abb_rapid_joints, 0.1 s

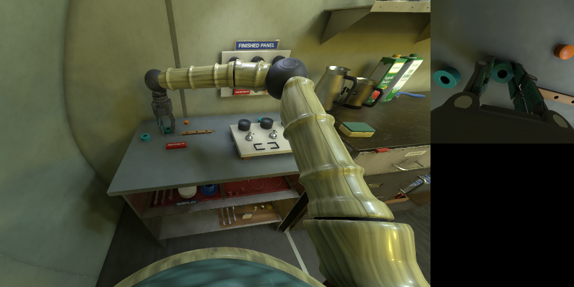R joints 111 11 74 82 -67 -82 67, 773 144 24, 0 1 -100, 0 -100 -1, 39. Torso joints 398. Base. Head -8 40. Camera 134 -12 436, 76 -11 -64, -14 -99 0
MoveAbsJ [111.4,10.7,74.4,82.0,-67.1,-82.1,66.9], vmax, fine, tool0;
g_MoveTo 39.0;
Set_torso [398.3];
Set_base [0.0,0.0,0.0];
Set_head [-7.9,40.1];

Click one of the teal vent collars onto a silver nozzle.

MoveAbsJ [111.5,10.7,74.5,81.9,-66.9,-82.2,66.8], vmax, fine, tool0;
g_MoveTo 29.3;
